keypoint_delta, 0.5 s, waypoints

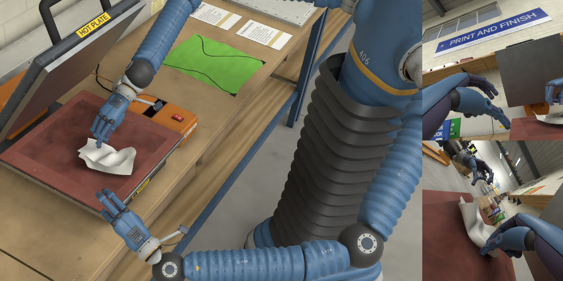R -201 1165 1213, -35 89 -28, -33 -40 -86, 0, tips 16 30 144, 15 53 142, 6 36 75, -9 32 70. L -139 1119 949, -59 23 78, 48 87 11, 56, tips 15 -6 144, 23 -77 143, 6 -77 142, -9 -31 71. Camera 2157, 7 68 73, 99 -11 0

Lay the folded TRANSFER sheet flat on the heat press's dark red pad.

R495492496512510528505508508t498493500i500507500m500500504r500500500 L500500500502504501498496500t500501500r500500500
